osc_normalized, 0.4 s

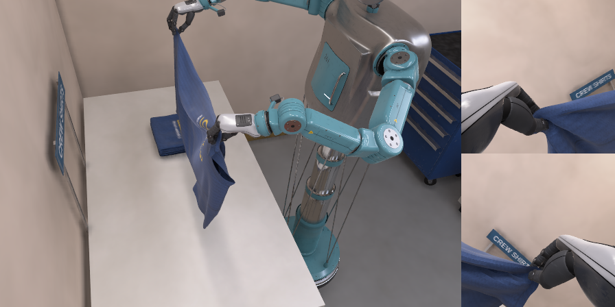R 641 -258 1572, 42 2 -91, 91 2 42, 0, tips 16 38 124, 22 53 126, 3 52 124. L 635 339 1559, 41 -36 -84, -89 2 -45, 0, tips 14 -34 125, 17 -49 125, 4 -49 126. Base. Camera 825 1092 2258, -21 -68 -70, -96 26 4

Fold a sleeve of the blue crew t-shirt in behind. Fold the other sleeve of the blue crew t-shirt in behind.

[0.000, 0.000, 0.000, 0.000, 0.000, 0.000, 1.00, 0.000, 0.000, 0.000, 0.000, 0.000, 0.000, 0.000, 0.000, 0.000, -0.018, 0.098, 0.068, 0.010, 0.039, 0.059, 0.99, 0.000, 0.000, 0.000, 0.000, 0.000, 0.000, 0.000, 0.000, 0.000, 0.000, 0.000, 0.000]
